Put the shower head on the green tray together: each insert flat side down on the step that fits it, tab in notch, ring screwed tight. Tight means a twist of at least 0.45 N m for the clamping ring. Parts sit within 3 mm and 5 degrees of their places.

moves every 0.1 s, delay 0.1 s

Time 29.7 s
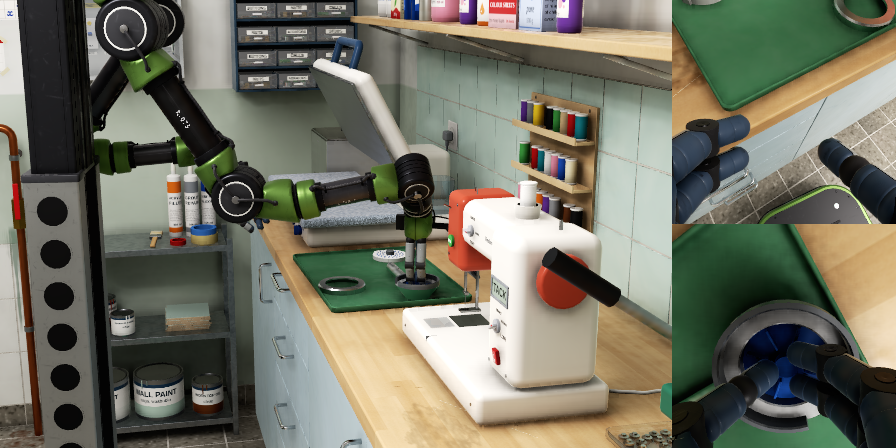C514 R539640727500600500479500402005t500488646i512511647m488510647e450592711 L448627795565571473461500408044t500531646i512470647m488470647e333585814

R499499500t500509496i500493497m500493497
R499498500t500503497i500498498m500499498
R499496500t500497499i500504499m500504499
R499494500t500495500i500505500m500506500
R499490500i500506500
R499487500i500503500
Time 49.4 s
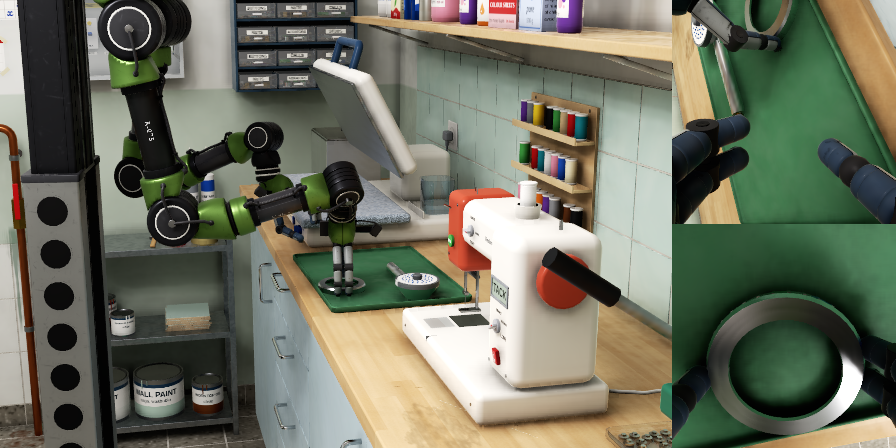C514 R500646741500600500506500400094t500444646i512555647m488555647e416605714 L479628786563565458439575525044t500531646i512470647m488470647e376604827

L529499491516519495500
L532499490522527493500
L532499490526533492500
L529499491527537491500
L526499492527538490500
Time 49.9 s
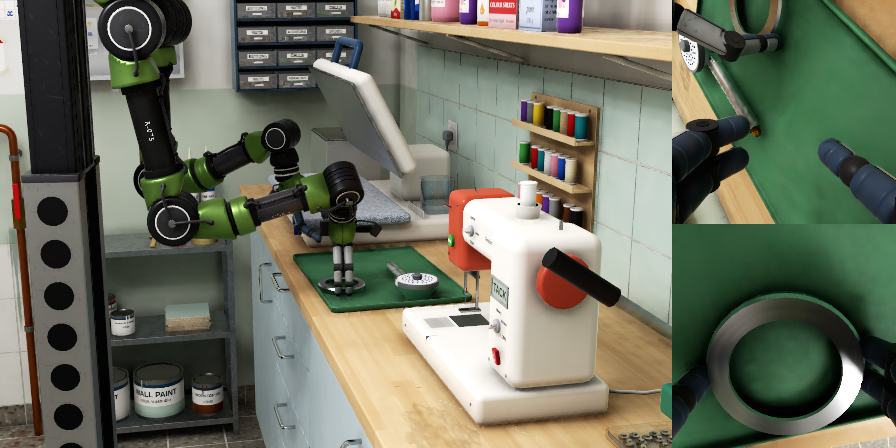C514 R500646741500600500506500400093t500444646i512555647m488555646e416605714 L491628782555571457458569559044t500531646i512470647m488470647e393606822

R498496500 L524498493526540490500
R499492500 L523498493525541490500
R500489500 L523499493524541490500
R503486499 L522499493523542489500
R513482495 L523499493521543489500
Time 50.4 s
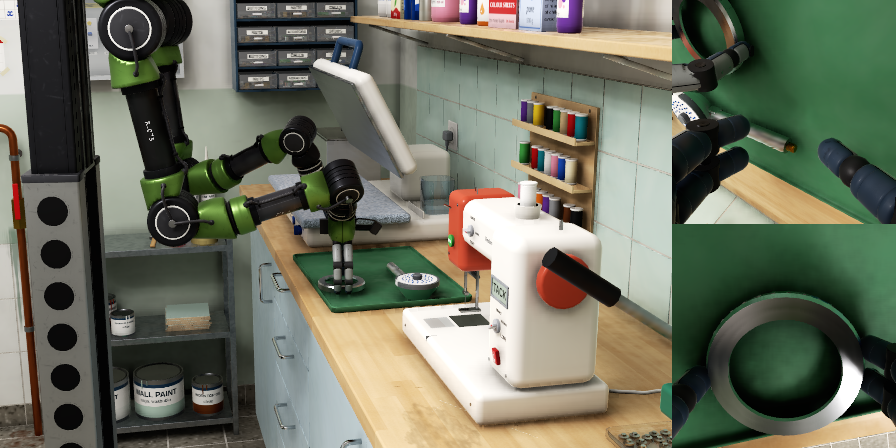C514 R500644741500600500506500400093t500444646i512555647m488555646e417604714 L501628779541580456507545589044t500531646i512470647m488470647e402605818

R524477491 L522499493520544490500
R539475485 L523499493518544490500
R550477481 L524500493517544490500
R558480477499499501500 L526501492515545489500
R561484476 L528501491513546489500
